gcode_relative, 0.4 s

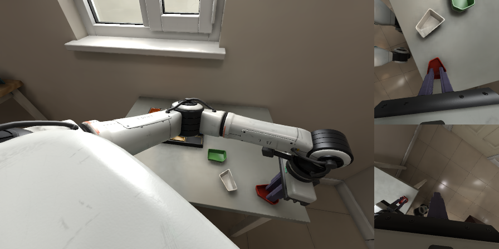R 430 -330 262, 1 0 -100, -59 -81 0, 0. L 433 -56 23, 0 0 -100, 93 37 0, 19. Base. Head 40 46. Camera 132 52 516, 53 45 -72, 64 -77 0

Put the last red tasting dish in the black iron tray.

T2 G91 G1 X0.9 Y2.0 Z25.8 A0.0 B0.0 C0.0 S20.0
